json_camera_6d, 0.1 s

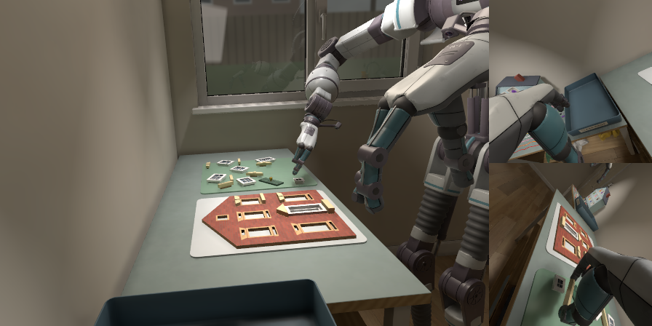R 203 17 1261, -31 88 35, -31 25 -92, 37, tips 22 18 153, 21 96 155, 9 54 84. L 206 24 396, 5 96 26, 95 -12 28, 119, tips 21 13 152, 30 -130 154, 6 -130 154. Base. Camera 418, -5 -96 -26
{"right": {"position": [0.203, 0.017, 1.261], "rotation": [0.898, 0.393, -0.200, -0.314, 0.252, -0.915], "gripper": 0.037, "thumb": [0.022, 0.018, 0.153], "index": [0.021, 0.096, 0.155], "middle": [0.009, 0.054, 0.084]}, "left": {"position": [0.206, 0.024, 0.396], "rotation": [-0.304, -0.236, 0.923, 0.952, -0.123, 0.282], "gripper": 0.119, "thumb": [0.021, 0.013, 0.152], "index": [0.030, -0.130, 0.154], "middle": [0.006, -0.130, 0.154]}, "base": [0.000, 0.000, 0.000]}

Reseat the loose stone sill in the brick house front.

{"right": {"position": [0.199, 0.014, 1.270], "rotation": [0.932, 0.246, -0.266, -0.325, 0.245, -0.913], "gripper": 0.022, "thumb": [0.022, 0.023, 0.153], "index": [0.022, 0.092, 0.154], "middle": [0.009, 0.054, 0.085]}, "left": {"position": [0.206, 0.024, 0.396], "rotation": [-0.303, -0.237, 0.923, 0.952, -0.122, 0.281], "gripper": 0.119, "thumb": [0.021, 0.013, 0.152], "index": [0.030, -0.130, 0.154], "middle": [0.006, -0.130, 0.154]}, "base": [0.000, 0.000, 0.000]}
